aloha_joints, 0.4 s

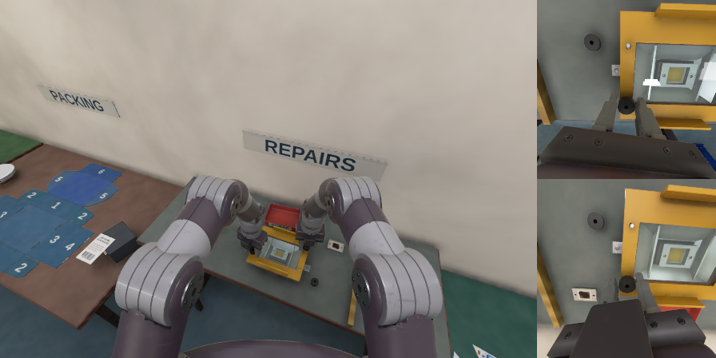R joints -8 46 32 72 0 29 -167, 501 -126 1048, 1 0 -100, 9 100 0, 33. L joints -16 45 33 74 -1 27 168, 480 70 1049, 1 0 -100, -49 -87 -1, 33. Torso joints 962. Base. Camera 27 2 1842, 72 2 -69, 3 -100 0
[-0.280, 0.783, 0.580, 1.290, -0.014, 0.480, 2.927, 0.35, -0.142, 0.808, 0.567, 1.252, 0.004, 0.503, -2.911, 0.35, 0.962, 0.000, 0.000, 0.000]

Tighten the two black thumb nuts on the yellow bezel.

[-0.280, 0.784, 0.579, 1.289, -0.015, 0.482, 2.925, 0.00, -0.142, 0.813, 0.563, 1.247, 0.004, 0.511, -2.912, 0.00, 0.962, 0.000, 0.000, 0.000]
